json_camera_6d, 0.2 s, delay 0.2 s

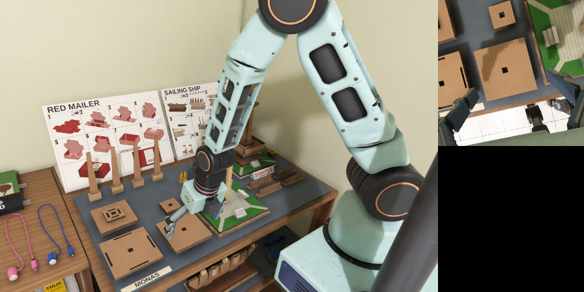R -74 222 836, -24 71 66, 81 -23 54, 135. Base. Camera 674, 8 -87 -48
{"arm": {"position": [-0.074, 0.222, 0.836], "rotation": [-0.538, -0.663, 0.521, 0.808, -0.230, 0.542], "gripper": 0.135}, "base": [0.000, 0.000, 0.000]}

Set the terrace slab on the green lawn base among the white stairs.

{"arm": {"position": [-0.078, 0.237, 0.832], "rotation": [-0.530, -0.679, 0.507, 0.810, -0.230, 0.539], "gripper": 0.136}, "base": [0.000, 0.000, 0.000]}
